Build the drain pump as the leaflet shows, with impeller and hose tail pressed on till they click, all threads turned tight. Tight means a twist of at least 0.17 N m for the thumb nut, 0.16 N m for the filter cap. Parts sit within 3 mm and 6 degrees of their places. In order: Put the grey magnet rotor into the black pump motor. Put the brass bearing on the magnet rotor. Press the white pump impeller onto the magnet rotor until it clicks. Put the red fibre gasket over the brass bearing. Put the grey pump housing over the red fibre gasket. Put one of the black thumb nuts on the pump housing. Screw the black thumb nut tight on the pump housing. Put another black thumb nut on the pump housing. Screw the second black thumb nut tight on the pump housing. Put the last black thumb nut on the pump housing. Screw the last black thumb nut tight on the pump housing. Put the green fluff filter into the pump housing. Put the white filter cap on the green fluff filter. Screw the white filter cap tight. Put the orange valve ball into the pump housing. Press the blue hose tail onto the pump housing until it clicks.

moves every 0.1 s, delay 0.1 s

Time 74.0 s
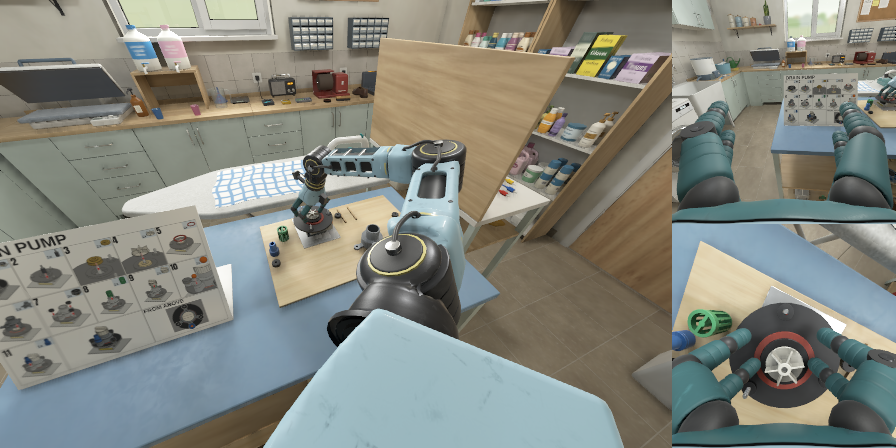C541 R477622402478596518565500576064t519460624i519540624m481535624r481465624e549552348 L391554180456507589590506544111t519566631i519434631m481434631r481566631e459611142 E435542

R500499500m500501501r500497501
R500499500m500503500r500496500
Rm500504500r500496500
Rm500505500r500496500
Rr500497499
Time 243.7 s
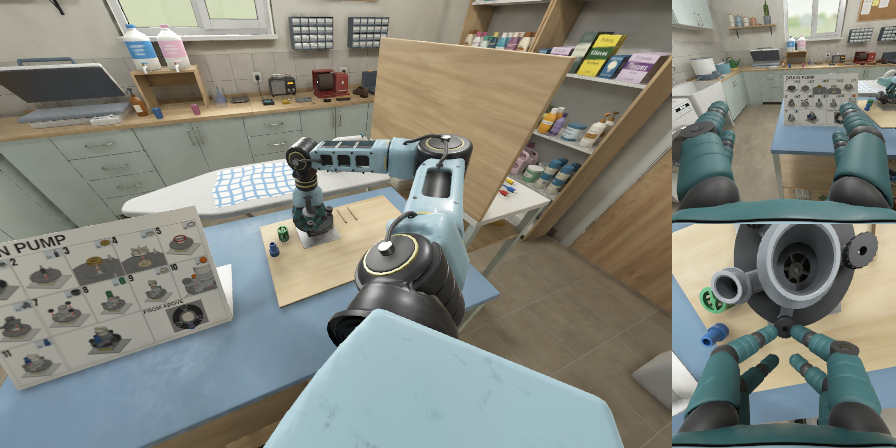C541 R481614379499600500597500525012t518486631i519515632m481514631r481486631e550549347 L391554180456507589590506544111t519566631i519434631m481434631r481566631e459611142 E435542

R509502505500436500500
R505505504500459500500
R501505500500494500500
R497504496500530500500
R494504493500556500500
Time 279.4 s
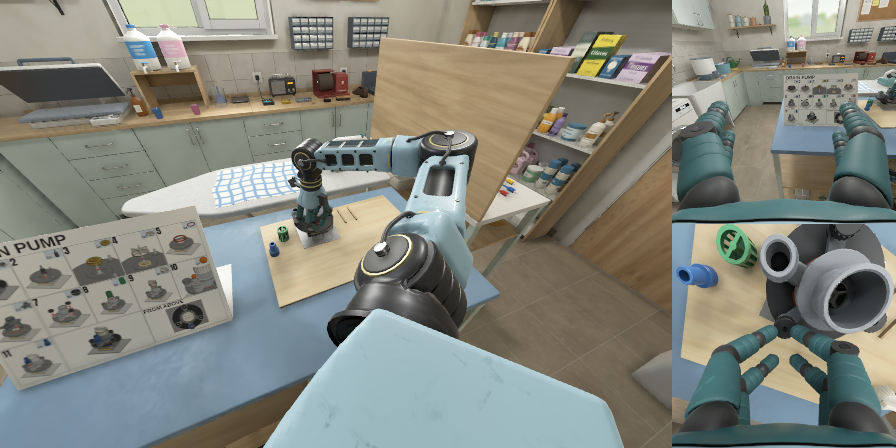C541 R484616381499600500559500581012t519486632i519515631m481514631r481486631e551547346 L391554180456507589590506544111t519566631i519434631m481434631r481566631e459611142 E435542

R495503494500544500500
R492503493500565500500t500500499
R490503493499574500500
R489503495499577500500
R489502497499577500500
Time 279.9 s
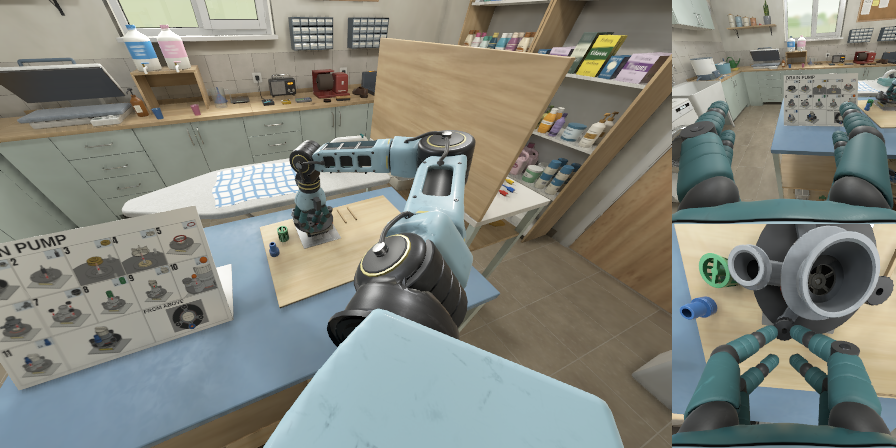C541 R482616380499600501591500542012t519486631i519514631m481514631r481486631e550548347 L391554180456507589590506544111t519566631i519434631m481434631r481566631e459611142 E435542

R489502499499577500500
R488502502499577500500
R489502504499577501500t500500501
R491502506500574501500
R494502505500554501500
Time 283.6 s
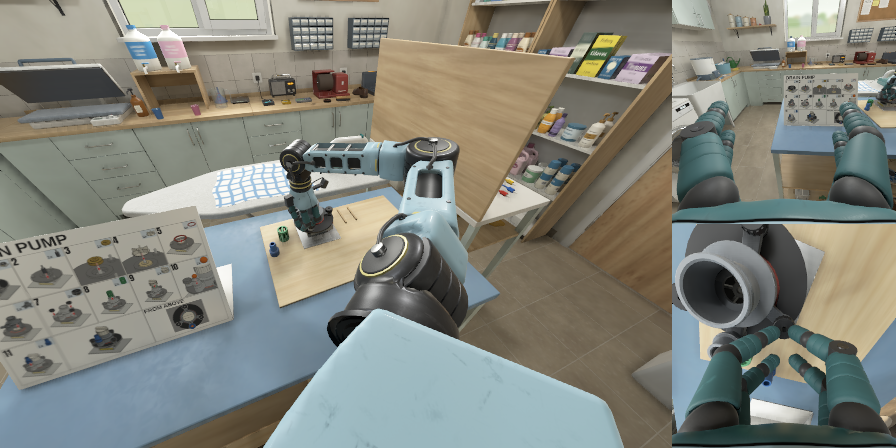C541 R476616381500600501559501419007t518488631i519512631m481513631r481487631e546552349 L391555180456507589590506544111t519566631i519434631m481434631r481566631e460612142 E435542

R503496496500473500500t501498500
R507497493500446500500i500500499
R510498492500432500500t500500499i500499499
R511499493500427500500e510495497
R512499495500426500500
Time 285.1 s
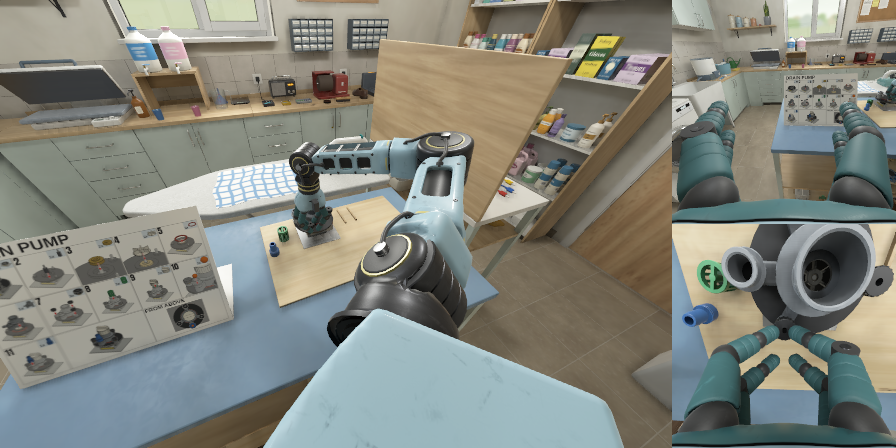C541 R481617381499600503593500538009t519488630i519513630m481513631r481488631e550548348 L390555181456507589590506544111t519566631i519434631m481434631r481566631e459612144 E435542

R489514501496572500500t500512495i500482493m500482491r500518491
R489514503496574500500t500510496i500483493m500487493r500513493
R491514503497562500500i500484494
R494514502497540500500
R497514501497520501500t502512496i500482493m500487493r500513493
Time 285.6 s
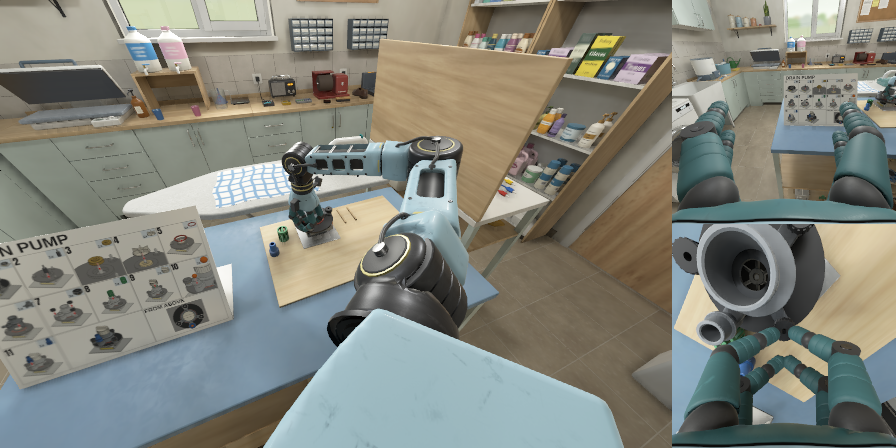C541 R477617381500600503584502447007t517488629i519512629m481506629r481495629e546551350 L390555181456507589590506544111t519566631i519434631m481434631r481566631e459612144 E435542

R500514501497508501500t502512495i500481492m500486492r500514492
Rt502513495m500485492r500515492
hold
R500513501t501513495m500486492r500514492
R500509501t501508497i500487495m500492495r500508495
R500504501t501498500i500499500m500505500r500495500
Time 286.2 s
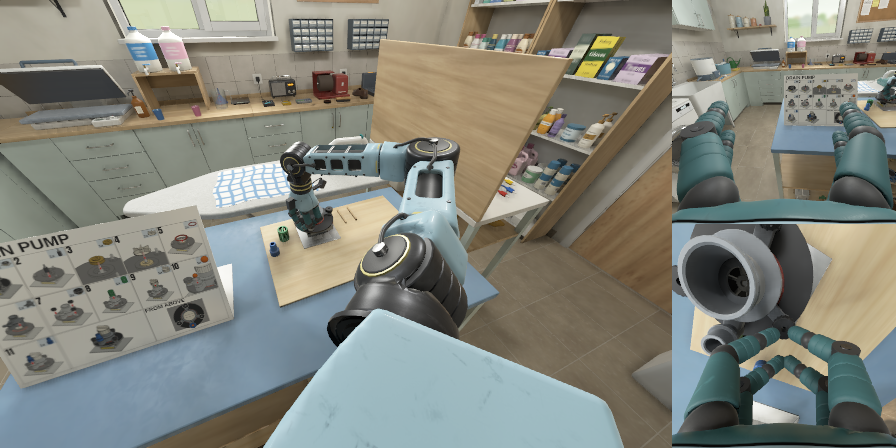C541 R477617381500600503575502433007t517488629i519512629m481506628r481495629e546552350 L391555181456507589590506544111t519566631i519434631m481434631r481566631e459612144 E435542

R500501501496501500500t502491502i500508502m500514503r500486503
R501499501495497500500t502490502i500510502m500515503r500485503
R504498500496477501500t501489502i500512502
R508498497498454501500t501495501i500512503m500506501
R511498496499436502500t500499500
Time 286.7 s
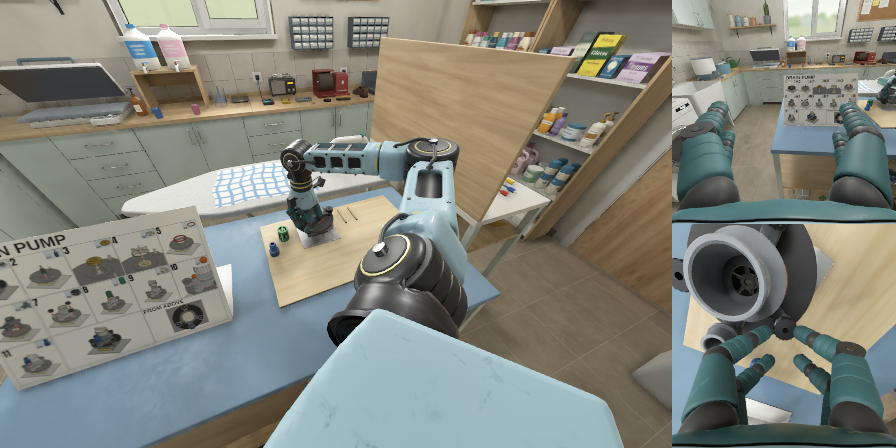C541 R478617380500600498582499443025t518478631i519520630m481520631r481481631e546552349 L391554180456507589590506544111t519566631i519434631m481434631r481566631e460611142 E435542

R512498496500432502500t500501500i500501501
R508499497500449501500i500498500
hold
R502500499500489500500
hold
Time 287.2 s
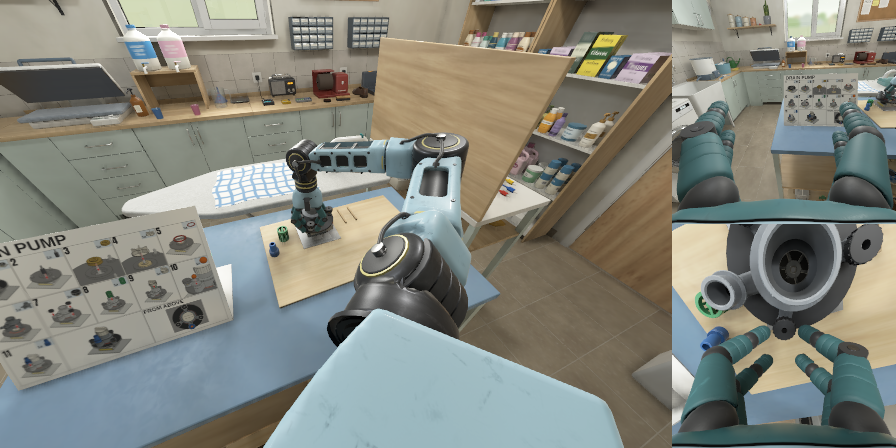C541 R481616379500600498599500511027t518478631i519522632m481521631r481479631e549549348 L391554180456507589590506544111t519566631i519434631m481434631r481566631e459611142 E435542

hold
hold
R501493498501500500500t500505500i500494500m500495500r500505500
R502488498502499500500
R502488498t500505500i500494500m500495500r500505500
Rt500505500i500494500m500495500r500505500
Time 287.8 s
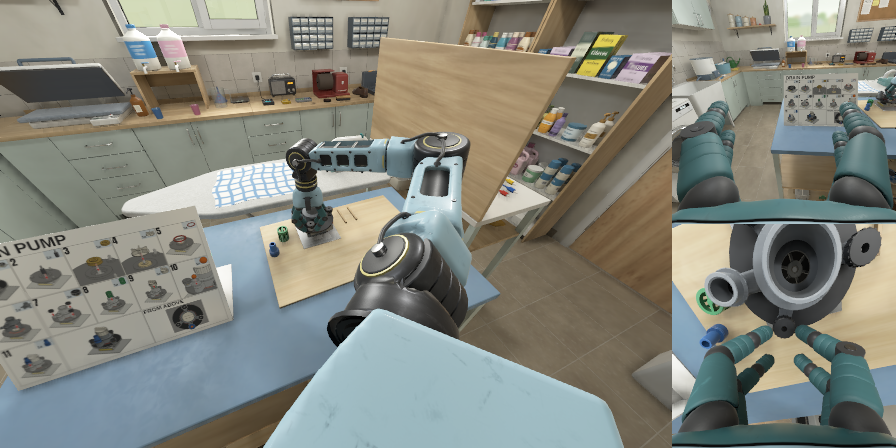C541 R481615379500600499599500513020t518482631i519518632m481518631r481482631e549548347 L391554180456507589590506544111t519566631i519434631m481434631r481566631e460611142 E435542

R501496499t500504499i500493498m500494498r500506498
Rt500514494i500478490m500479490r500521490
R500501499t500505498i500492497m500492497r500507497
R500503499t500510496i500484492m500484493r500515493
R501505499t500497502i500504502m500503502r500497502
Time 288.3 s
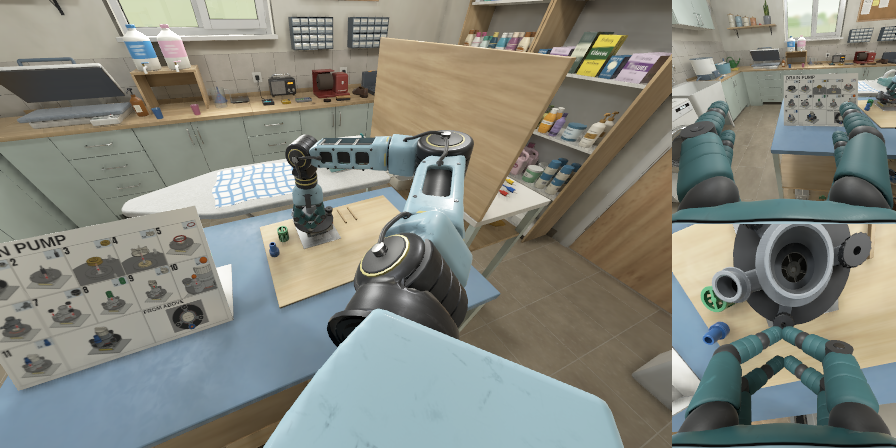C541 R481613379500600499599500513000t518492628i519504628m481506628r481494627e550548347 L391554180456507589590506544111t519566631i519434631m481434631r481566631e460611142 E435542

R501504499t500496502i500508503m500507503r500494503
R501503499t500496502m500507503r500494503
hold
Rt500499501i500503501
hold
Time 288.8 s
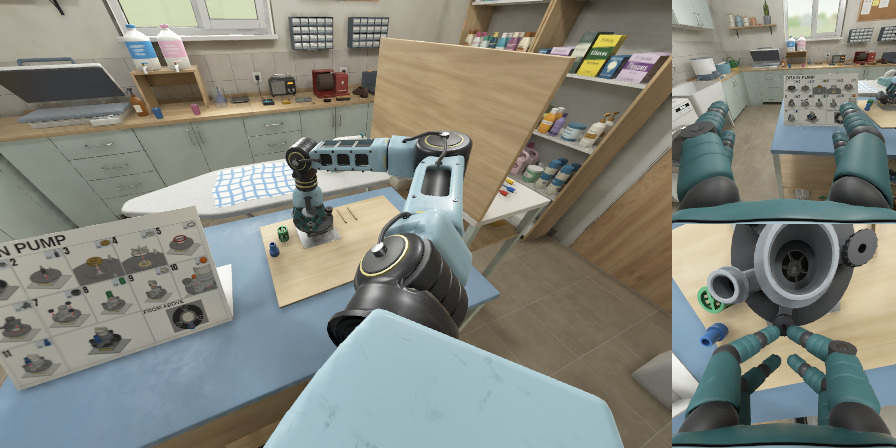C541 R481615379500600499599500513007t518488630i519511630m481512631r481488631e550548347 L391554180456507589590506544111t519566631i519434631m481434631r481566631e459611142 E435542

hold
R501500499
R501502500
R501507500
R501513500
R500515499500504500500
R499515499500511500500
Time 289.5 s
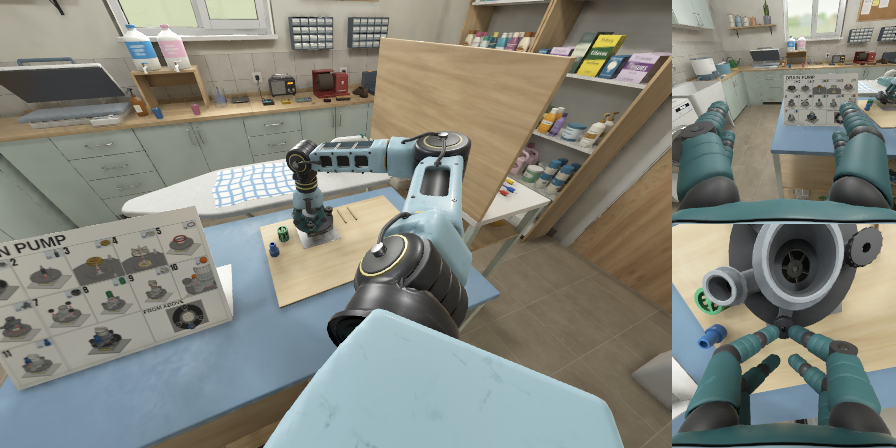C541 R481616379500600500599500513008t518488631i519513631m481512631r481488631e549548347 L391554180456507589590506544111t519566631i519434631m481434631r481566631e460611142 E435542

R497516500499529500500
R494515501498548500500t500499501i500500501
R492515503498562500500i500501501m500499500r500501500
R492515505497565499500t501503499i500496499m500493497r500507497
R494515506497549499500t502507497i500490496m500487494r500513494
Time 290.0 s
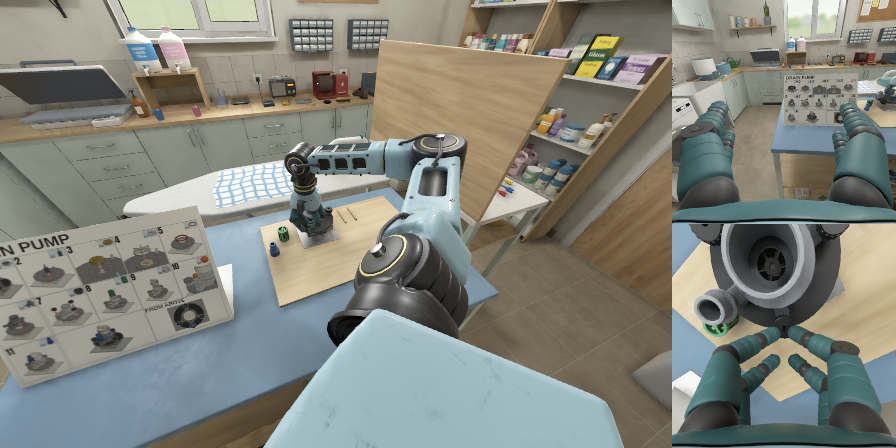C541 R478617380499600502595502470007t517489630i519512630m481512631r481488631e548550350 L390555181456507589590506544111t519566631i519434631m481434631r481566631e459612144 E435542

Rt502509497i500487495m500485493r500515493
Rt502511496i500484493m500486493r500514493
Rt502514494i500479491m500483491r500517491
Ri500479490m500482490r500517490
hold
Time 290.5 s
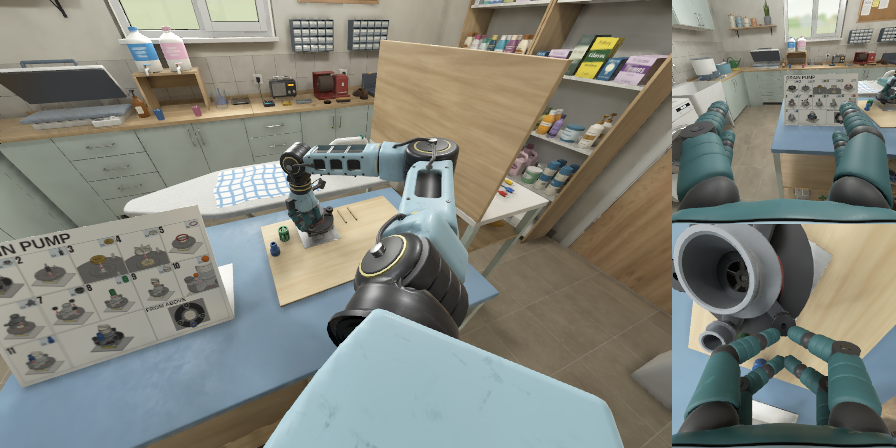C541 R477617381500600502575501434007t516489629i519512629m481506628r481495628e546552351 L391555181456507589590506544111t519566631i519434631m481434631r481566631e460612144 E435542

R503510503t501513495i500481492m500485492r500515492
R503503503t501507498i500489497m500494497r500506497
R503498503t501500501i500499501m500505502r500495502
R503494503t501497502i500503502m500509503r500491503
R504493501499494501500t502496502
R505493498499479501500t503496502i500503502
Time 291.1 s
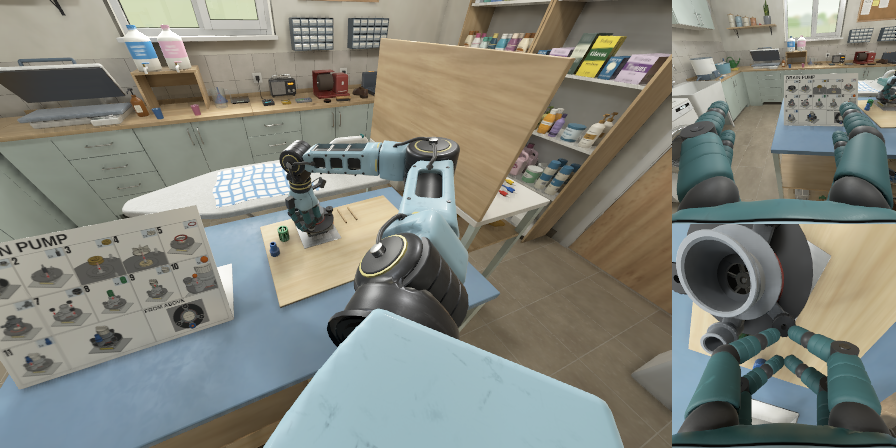C541 R477616380500600500574500433007t516488630i519512630m481509630r481491629e546551349 L391554181456507589590506544111t519566631i519434631m481434631r481566631e460611142 E435542

R505495496500474501500t502499501i500502501
R503498496500480500500t501500499i500501500
R502500498500490500500t500501499
R501500499
hold
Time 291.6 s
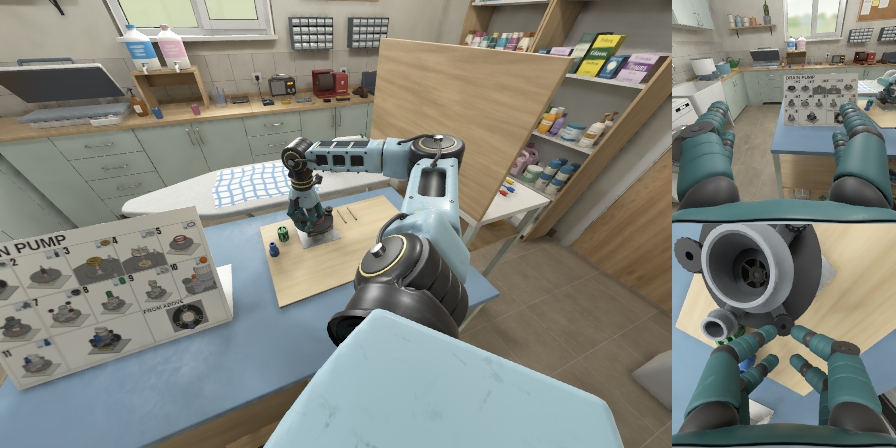C541 R478615379500600500588500453013t519486631i519515631m481514631r481486631e547550348 L391554180456507589590506544111t519566631i519434631m481434631r481566631e459611142 E435542

hold
R504499498500481500500m500499500
R507499497500462500500t500505498i500493497m500492497r500508497
R509500497500449500500t500502500i500498500m500498500r500501500
R509500498500449500500t500506498i500491497m500490496r500510496
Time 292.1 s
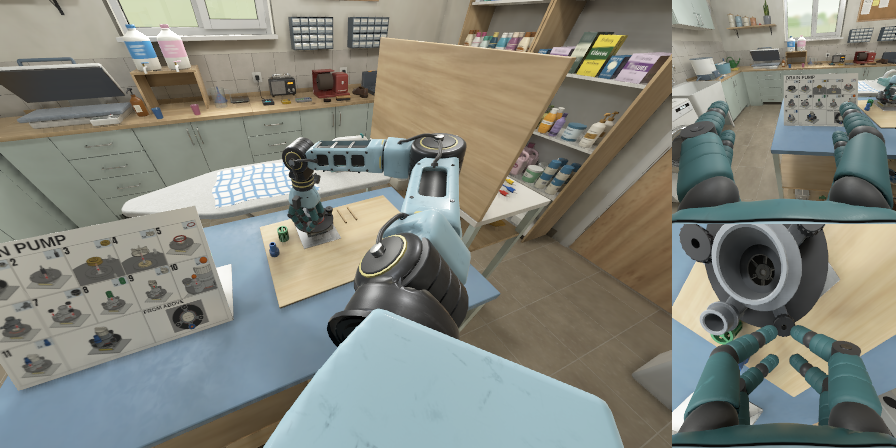C541 R479615379500600499595500469011t519487631i519514630m481513631r481487631e548549348 L391554180456507589590506544111t519566631i519434631m481434631r481566631e460611142 E435542

R506501499500463500500t500498501i500502501m500502501r500498501
R504502500t500498501i500502501
R502507500m500505502
R501512501t500499501
R500514501500503501500
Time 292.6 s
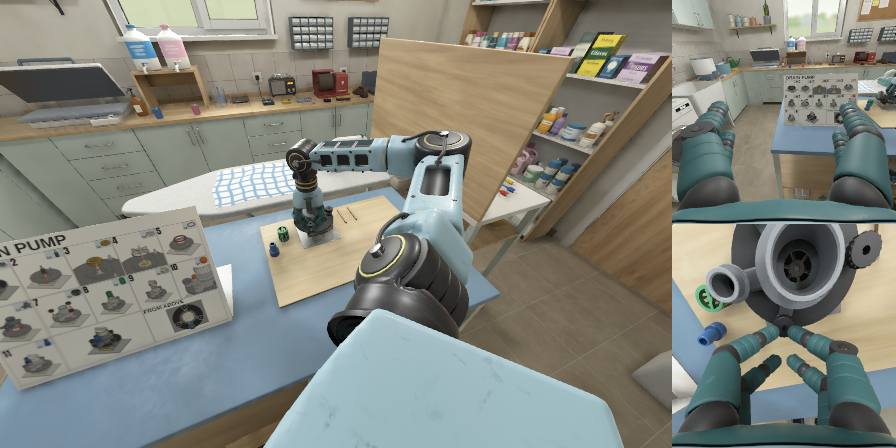C541 R481616379500600499599500516008t519487631i519512630m481511631r481489630e549548347 L391554180456507589590506544111t519566631i519434631m481434631r481566631e459611142 E435542

R499516502500510500500i500500501
R497516502499527500500
R495516503498545499500
R493516504498558500500
R493516504497560500500t501501500i500499500m500496499r500503499
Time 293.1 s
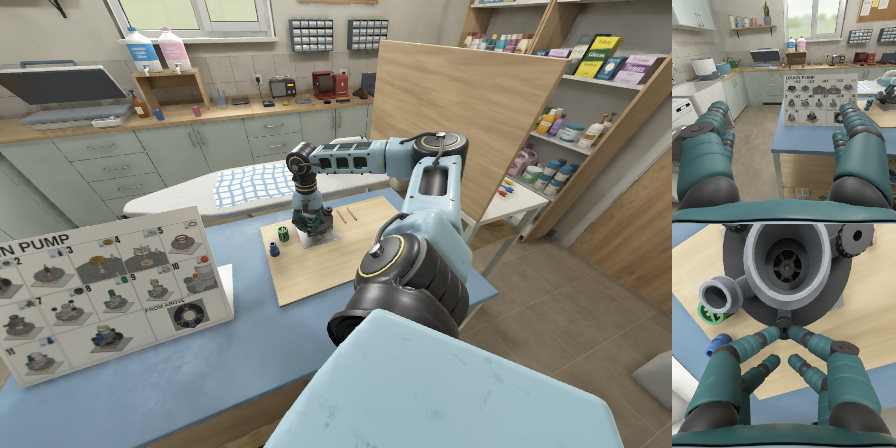C541 R480617381499600502600501493007t518488630i519512630m481512631r481488631e548549349 L390555181456507589590506544111t519566631i519434631m481434631r481566631e459612144 E435542

R495516504497545500500t501504499i500494498m500491497r500509497
Rt502508497i500489496m500486494r500514494
R500515503497511499500t502510496i500485494m500485493r500514493
Rr500512494
Rt502511496i500484494m500488494
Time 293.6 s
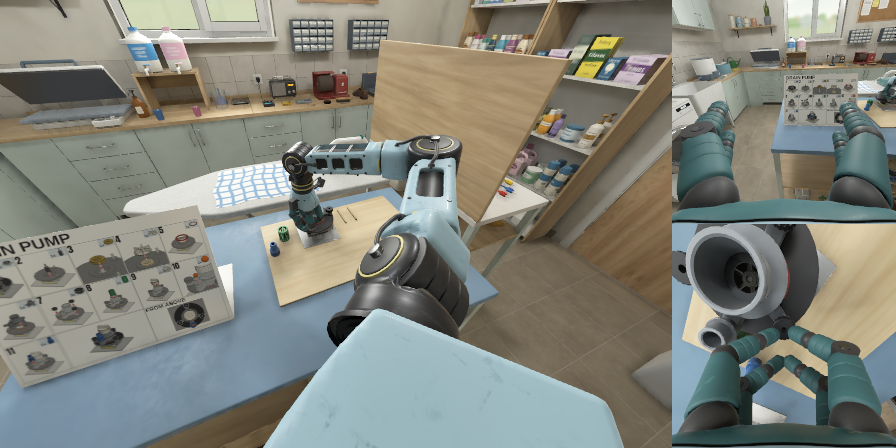C541 R478617382500600502582502442007t516488630i519512629m481506629r481494629e547551350 L391555181456507589590506544111t519566631i519434631m481434631r481566631e460612144 E435542

Rt502513495i500482492m500486492r500514492
R501510501t501510497i500485494m500489494r500510495
R501501500t501499500i500498499m500503500r500497500
R501494499497496500500t501486501i500513501m500519502r500481502
R502489498498487500500t501482502i500519502m500525503r500476503
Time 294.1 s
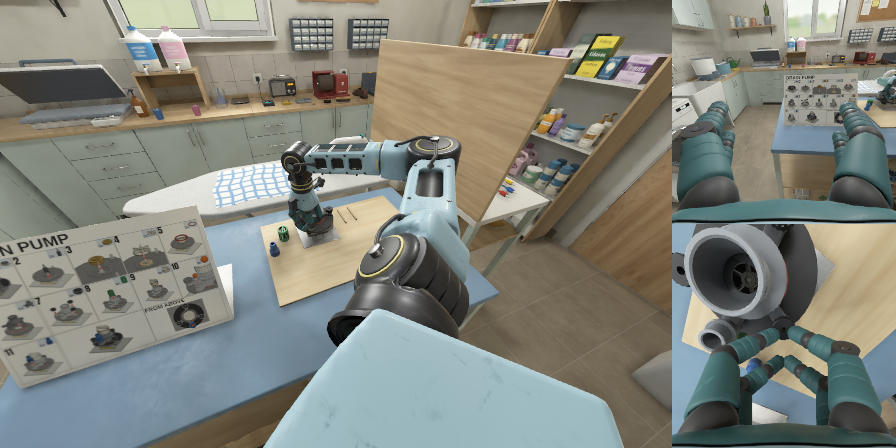C541 R478617381500600501581500442008t516488629i519512629m481507629r481493629e547551349 L391555181456507589590506544111t519566631i519434631m481434631r481566631e460612143 E435542

R502482497499482501500t501480502i500520502m500521502r500479502
R503475497500484501500t502491501i500511501
R500473498501484500500t501497500
R496476500503479499500t501501500
R490484502504472498500
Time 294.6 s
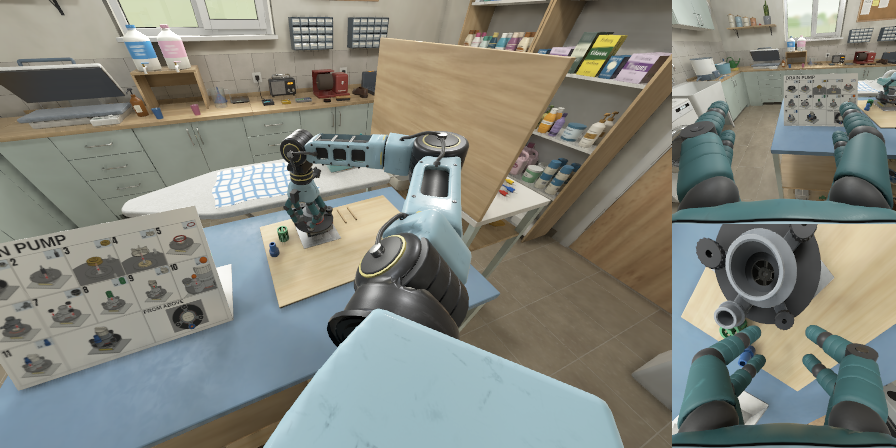C541 R478609379500600501592500461045t518469631i519530631m481530631r481470631e548549348 L391554180456507589590506544111t519566631i519434631m481434631r481566631e459611142 E435542

R484490503505467499500
R479494504505465499500
R477496505506464500500
R476496505506463501500
R476497505507463502500
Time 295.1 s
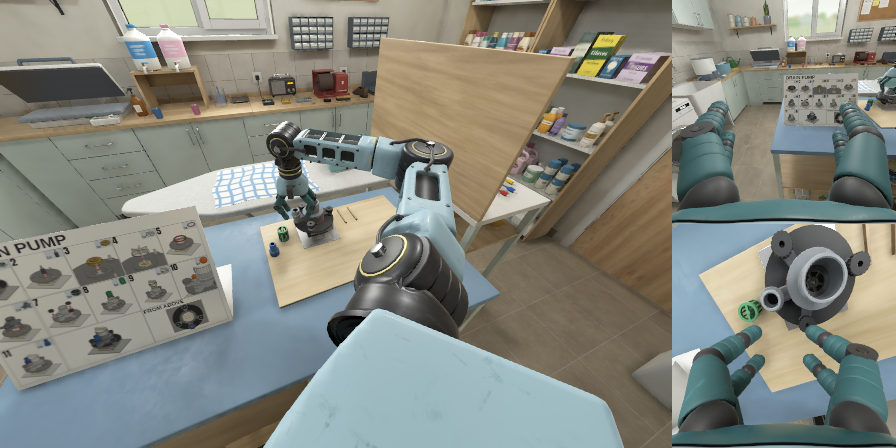C541 R471605381499600508600500507044t519469631i519530631m481530631r481470631e543553350 L391554180456507589590506544111t519566631i519434631m481434631r481566631e460611142 E435542

R477496505506463502500
R477496506506464503500
R477497506506464503500
R476497506506463504500
R477499505505463505500
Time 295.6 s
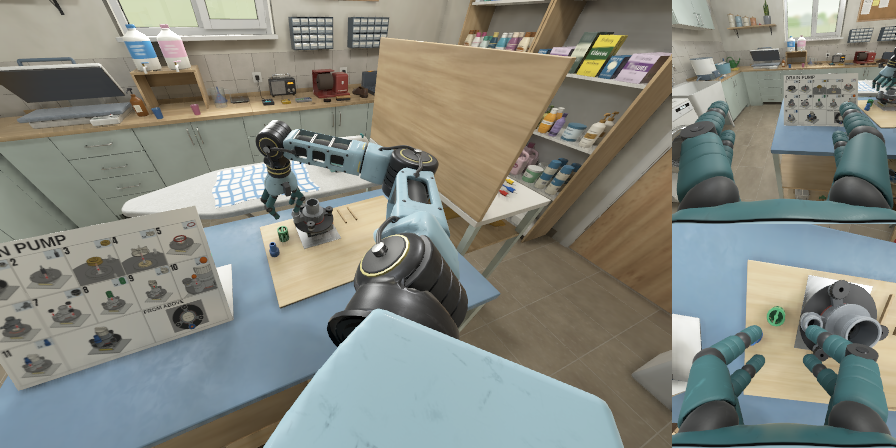C541 R460604384491599513583500556044t519470631i519530631m481530631r481470631e538558351 L391554180456507589590506544111t519566631i519434631m481434631r481566631e460611142 E435542

R480501505504463505500
R484505504504463505500
R488509504504463506500
R492514502503463506500
R496518502502464506500
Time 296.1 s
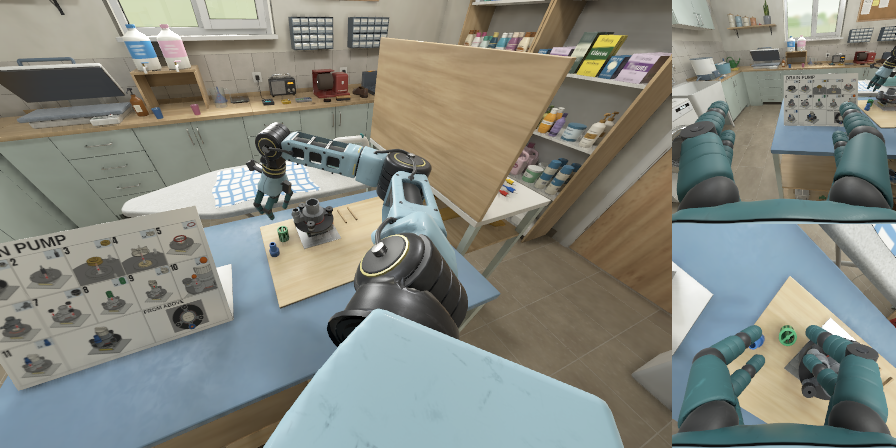C541 R453606386477597510543501590044t519470631i519530631m481530631r481470631e535560352 L391554180456507589590506544111t519566631i519434631m481434631r481566631e460611142 E435542

R498521501502465506500
R500522501501466506500
R501522500501470506500
R501521500500477504500
R501516499500486503500
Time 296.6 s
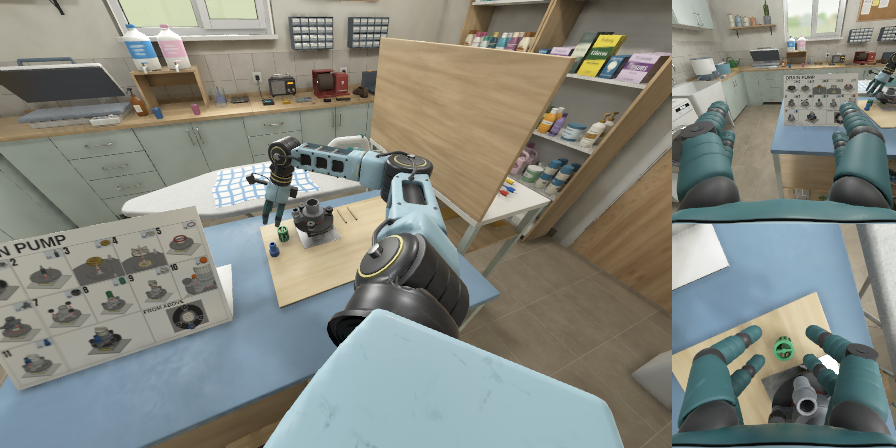C541 R451614386468595498496500600044t519470631i519530631m481530631r481470631e537561351 L391554180456507589590506544111t519566631i519434631m481434631r481566631e460611142 E435542

R501509499
hold
hold
hold
R502511498501499500500
R502521497e500501500
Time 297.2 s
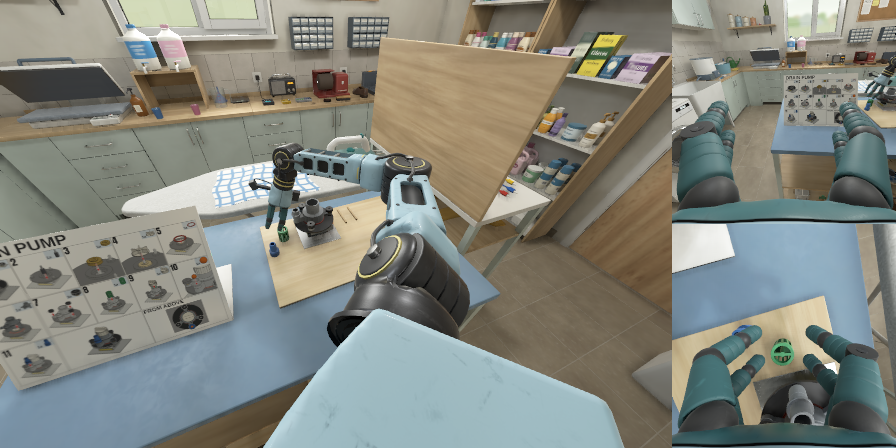C541 R451618386466594495488500599044t519470631i519530631m481530631r481470631e537562351 L391554180456507589590506544111t519566631i519434631m481434631r481566631e460611142 E435542

R502526497e499503500
R501521498500499500500e498502500
R502514498
hold
hold
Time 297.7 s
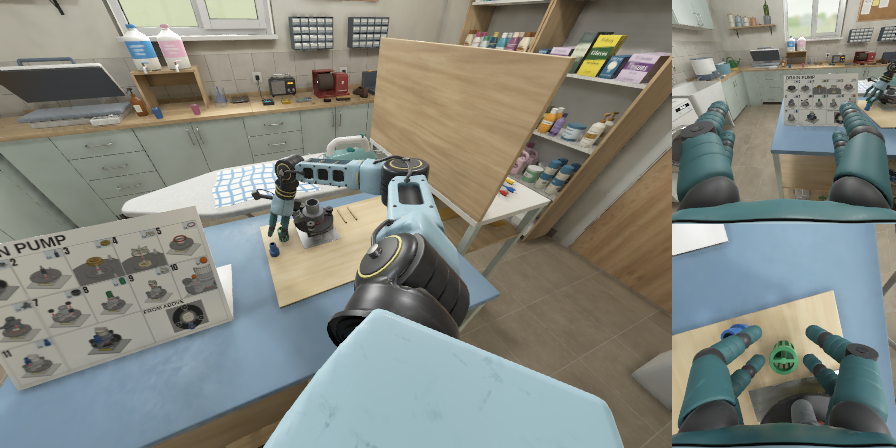C541 R452626386466594495486500599044t519470631i519530631m481530631r481470631e536562351 L391555180456507589590506544111t519566631i519434631m481434631r481566631e460612142 E435542

hold
hold
Rt500505500i500495500m500495500r500505500
hold
Rt500505500m500495500r500505500
Rt500506500i500495500m500495500r500505500
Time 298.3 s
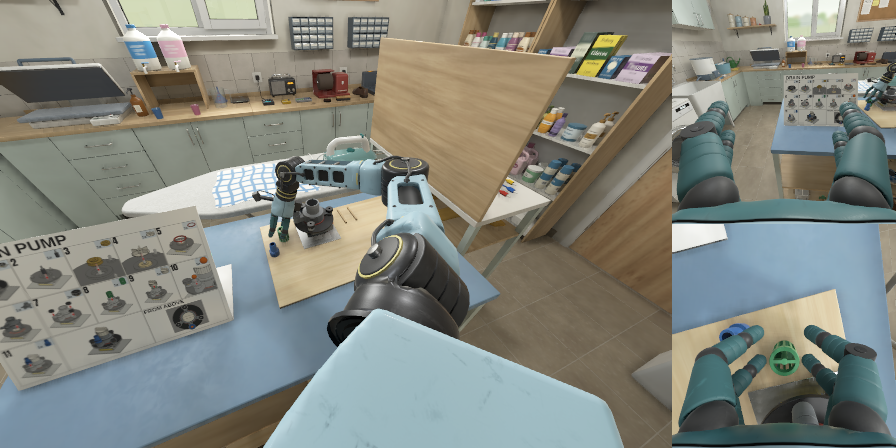C541 R452627386467594495486500599038t519473631i519528631m481528631r481472631e536562351 L391555180456507589590506544111t519566631i519434631m481434631r481566631e460612142 E435542

Ri500495500m500495500r500505500
Rt500509498i500487497m500487497r500513497
Rt500516493i500475490m500474489r500526490
Rt500499500i500500501m500498500r500502500
Rm500498500r500502500
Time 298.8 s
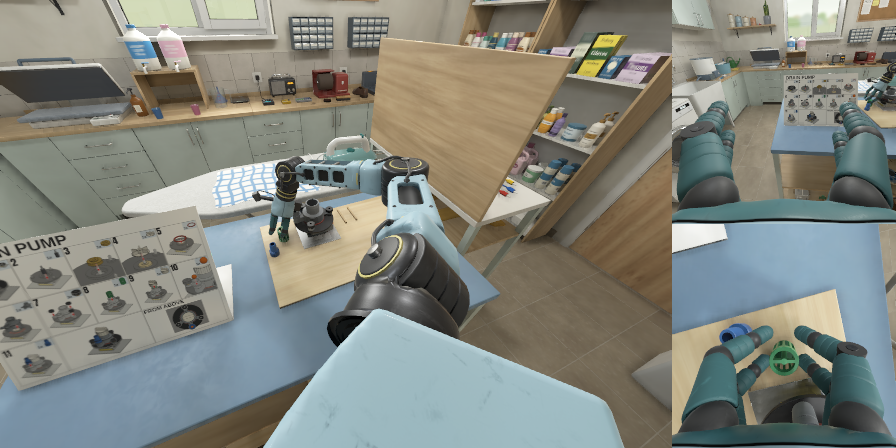C541 R452627386467594495486500599014t519484629i519514629m481523631r481477631e536562351 L391555180456507589590506544111t519566631i519434631m481434631r481566631e460612142 E435542

Ri500513505
Rr500504500
Rm500496499
Rr500505499
Rm500495499
R500497499r500505499
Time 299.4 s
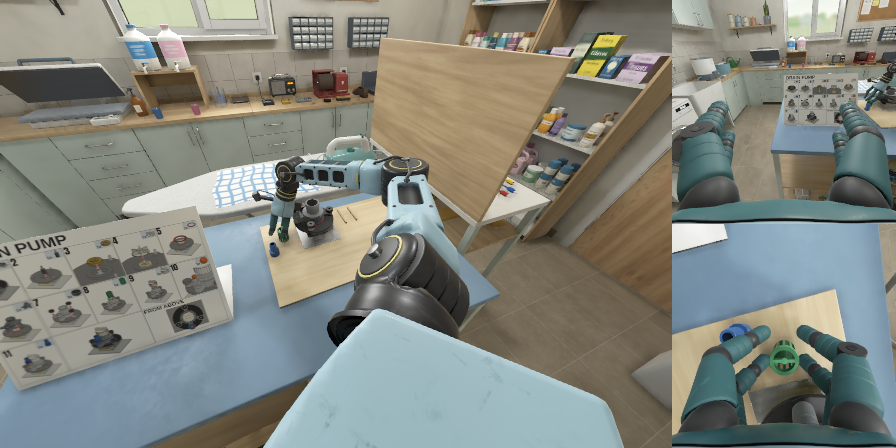C541 R452627386467594495486500599026t519479631i519521631m481524632r481476632e536562351 L391555180456507589590506544111t519566631i519434631m481434631r481566631e460612142 E435542

R500488499500503500500m500494499r500506499
R500475499500507500500
R501461499501516500500m500493498r500506498
R501452499500525500500r500507498
R502446499500532500500m500492498
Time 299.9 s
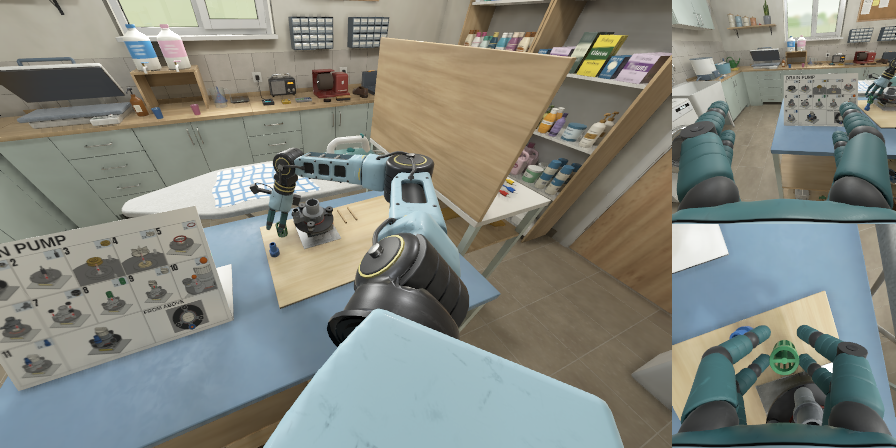C541 R452618385466594499497500600026t519479631i519521631m481524632r481477632e538560351 L391555180456507589590506544111t519566631i519434631m481434631r481566631e460612142 E435542

R504445500500535500500
R509448503500537500500r500508498
R516454507500538500500m500492498
R525462512500538500500m500491498
R533469517500538500500r500509497
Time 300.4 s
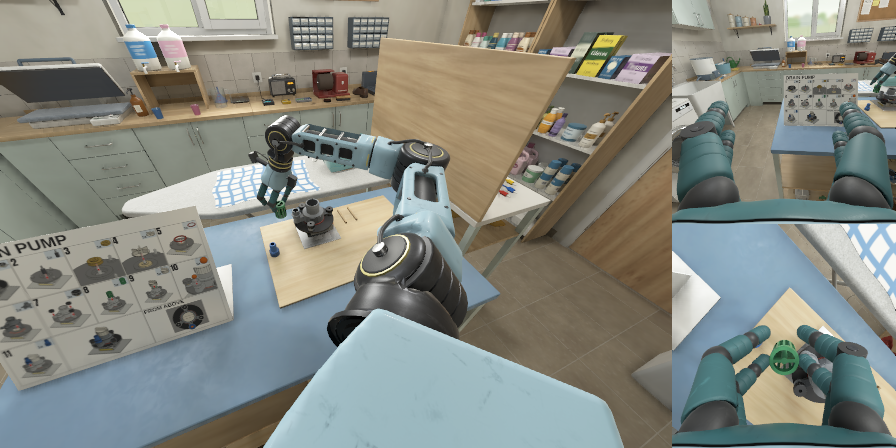C541 R455598387470594516546500589026t519479631i519521631m481523631r481477632e542554350 L391555180456507589590506544111t519566631i519434631m481434631r481566631e460612142 E435542

R540476522500537500500
R545481525500537500500m500490498
R547484526500536500500r500509497
R544488524501534500500r500510497
R534496518501527500500m500489497
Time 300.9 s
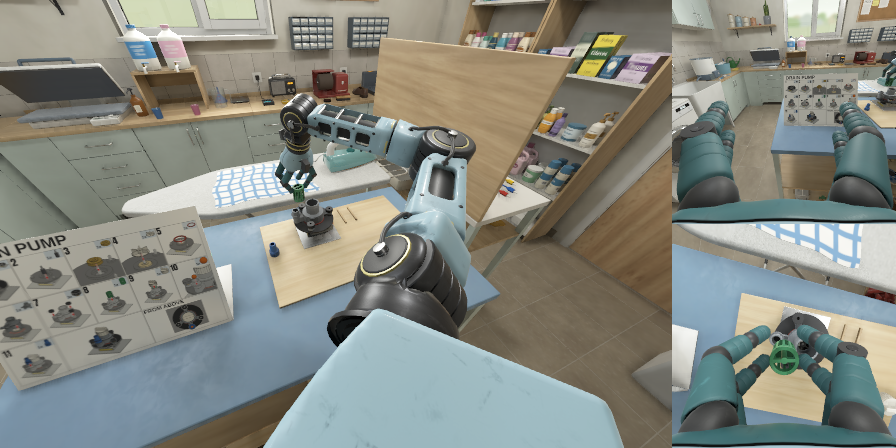C541 R472589397481594528584500554026t519479631i519521631m481523632r481477631e549547347 L391555180456507589590506544111t519566631i519434631m481434631r481566631e460612142 E435542

R522504511500520499500
R512506505500511499500
Rr500511498
Rm500488496
R501500499
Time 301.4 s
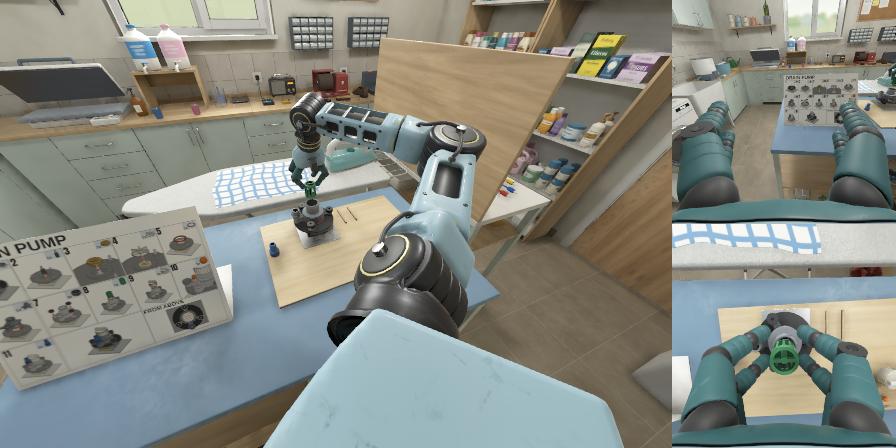C541 R479590401489594532594500534026t519479631i519521631m481523632r481477631e552544346 L391555180456507589590506544111t519566631i519434631m481434631r481566631e460612142 E435542

Rm500488496r500512497
Rm500488496
hold
Rr500513496
Rm500488496r500514496
hold
R502504499500501501500
R503514499499501502500m500487496r500515495
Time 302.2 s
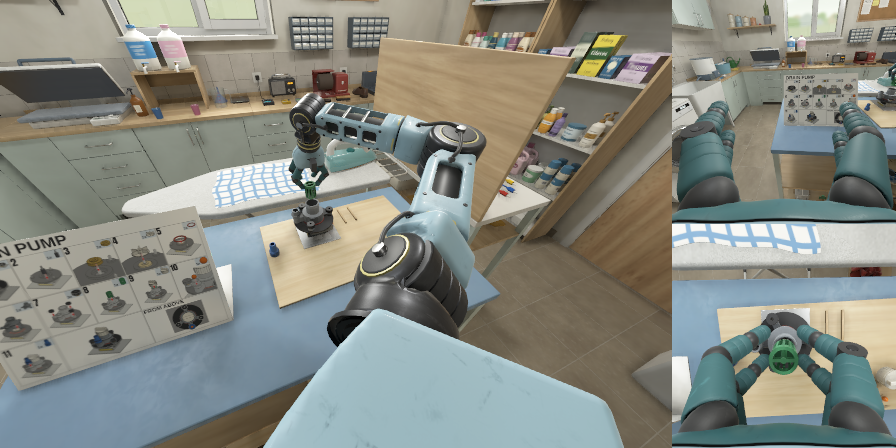C541 R479590401489594532594500534026t519479631i519521631m481522631r481477632e552544346 L391555180456507589590506544111t519566631i519434631m481434631r481566631e460612142 E435542

R504523498499501503500
R504528498
R502528498r500515495
R501523499
R501518499m500486496r500515495
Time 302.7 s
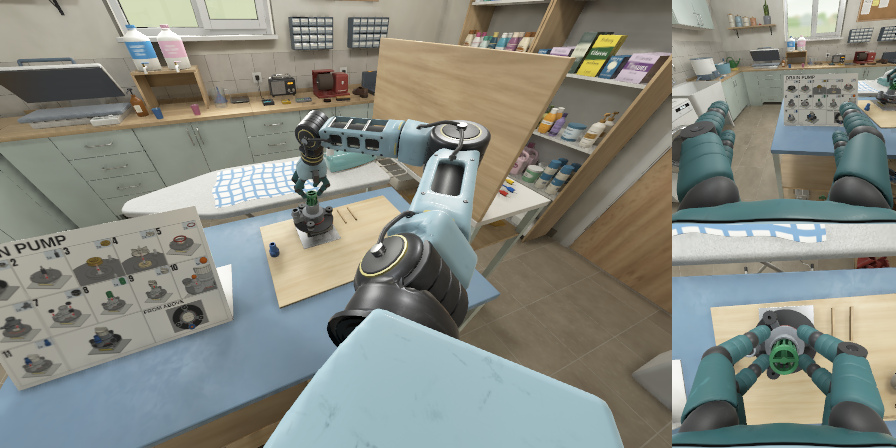C541 R480600401487594531594502533026t519479631i519521631m481523631r481477631e553543345 L391555180456507589590506544111t519566631i519434631m481434631r481566631e460612142 E435542

R501514499r500516495
R501510499
hold
Rm500485496
hold
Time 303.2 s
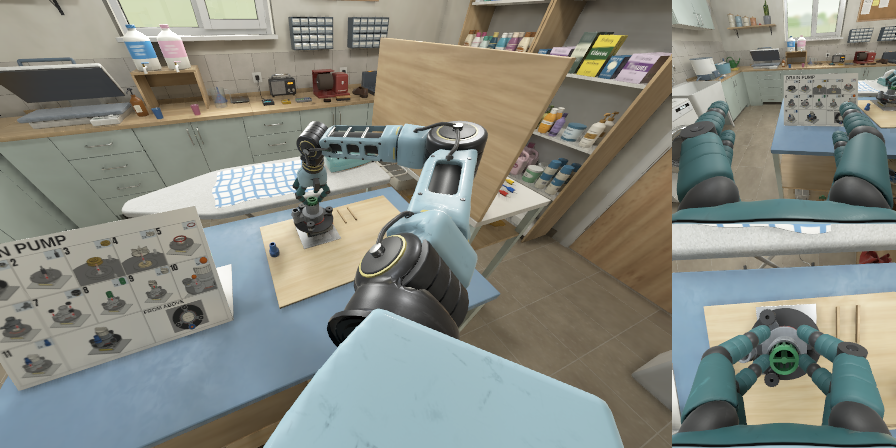C541 R480605401487594531594502533026t519479631i519521631m481523631r481477631e553544345 L391555180456507589590506544111t519566631i519434631m481434631r481566631e460612142 E435542

Rr500517495
hold
Rt500494500i500506500m500490497r500511496
Rt500492500i500508500m500493497r500508496
Rm500494497r500507496
Rt500497500m500495497r500506497
Rm500495498r500504498
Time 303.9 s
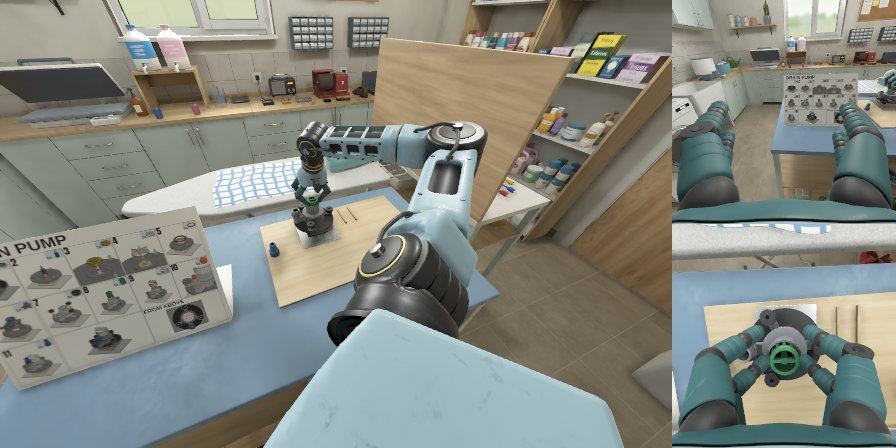C541 R480605401487594531594502533040t519471631i519528631m481524631r481477630e553544345 L391555180456507589590506544111t519566631i519434631m481434631r481566631e460612142 E435542

Rm500496498r500503498
Rm500497499r500502499
Rm500498499r500502499
Rm500499500r500501500
Rm500500499r500501500
Rm500501500r500499501
Rm500502500r500499501
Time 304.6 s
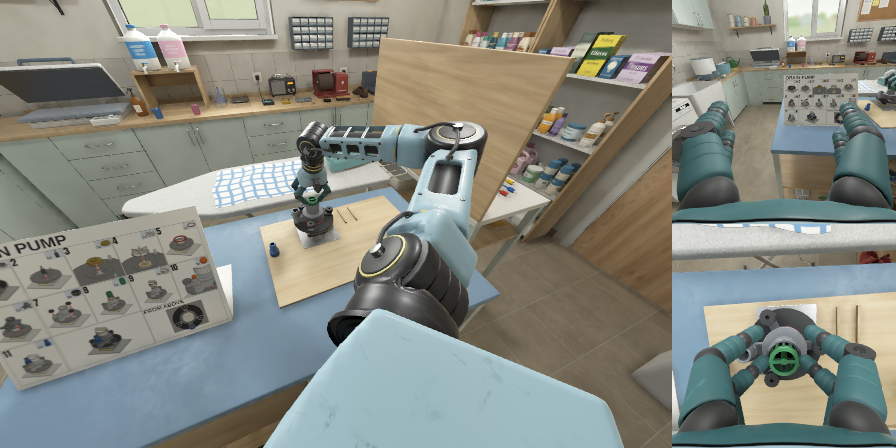C541 R480605401487594531594502533042t519471631i519529631m481525630r481475630e553544345 L391555180456507589590506544111t519566631i519434631m481434631r481566631e460612142 E435542

Rm500502501r500498501
Rm500503501r500497501
Rm500503501r500497501
Rt500496500i500504500m500507501r500493501
R501498499r500494500
R501497499
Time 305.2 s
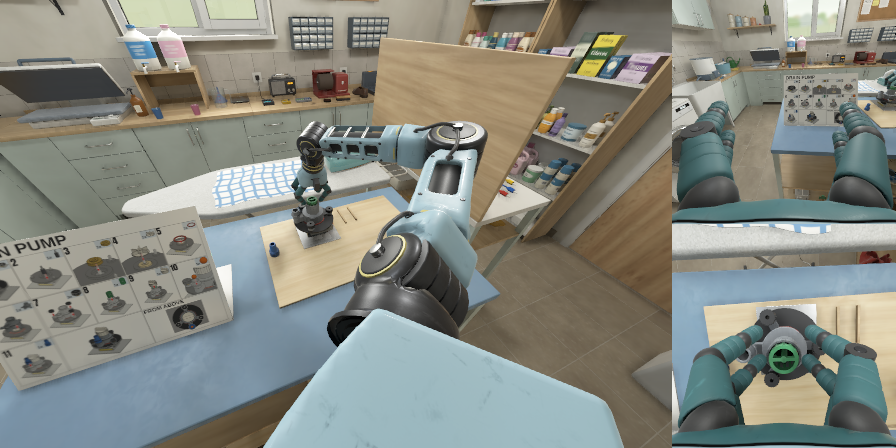C541 R480605401487594531594502533045t519469631i519530631m481530631r481470631e553544345 L391555180456507589590506544111t519566631i519434631m481434631r481566631e460612142 E435542

R501496499m500502500
R501496499
hold
R501497499
hold
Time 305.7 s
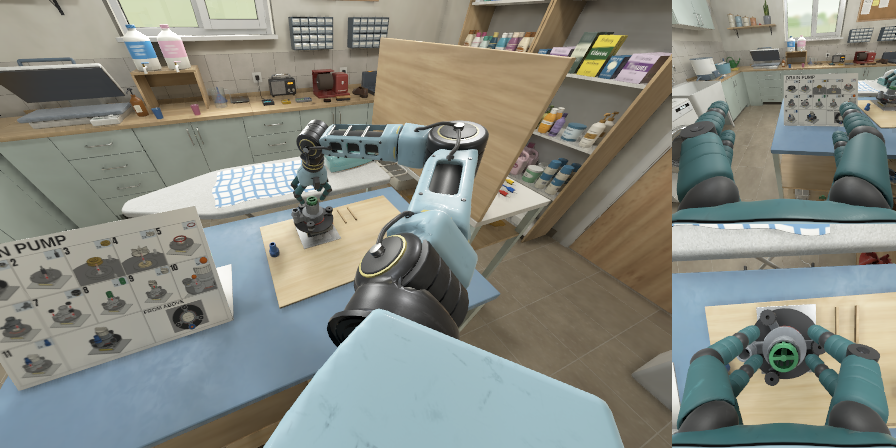C541 R480604401487594531594502533049t519467631i519533631m481533631r481467631e553543345 L391555180456507589590506544111t519566631i519434631m481434631r481566631e460612142 E435542

R500498499
hold
hold
R501499499
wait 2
R501487499500499500500t500498500i500502500m500502500r500499500e501503500
R503475499499497499500
